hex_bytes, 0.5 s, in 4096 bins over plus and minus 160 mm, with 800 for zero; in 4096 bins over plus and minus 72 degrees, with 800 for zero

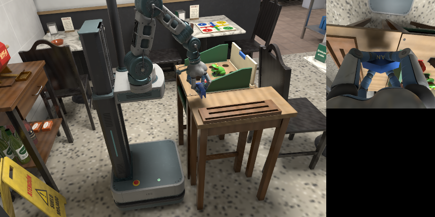R 163 666 1120, 20 98 4, 53 -14 83, 35, tips 0 -27 156, 28 0 156, 0 27 156, -28 0 156. Base. Camera 761, -4 58 81, 100 6 0

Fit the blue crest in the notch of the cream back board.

6A7E1C6EE8067FC81CDEE800800800800800800800800800800800800800800800
